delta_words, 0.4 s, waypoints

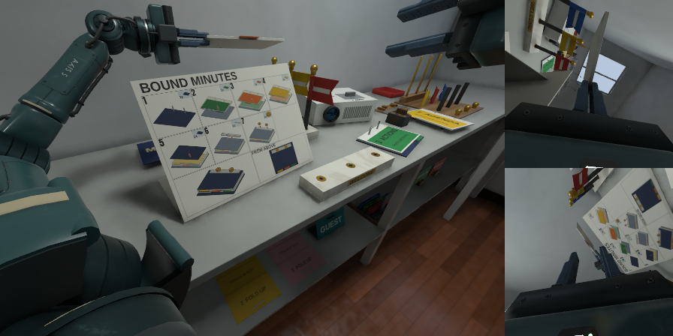R 219 6 362, -45 26 85, -25 88 -40, 40. L -123 26 620, 85 7 52, -4 -98 19, 5. Base. Head 43 34. Camera 352, 0 56 83, 100 0 0

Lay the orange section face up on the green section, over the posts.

R left 53 up 5 near 6 tipaway 3 ccw 6 L right 67 up 53 near 131 tipnear 5 cw 19 tipleft 7 close 5 B500500500 E500500
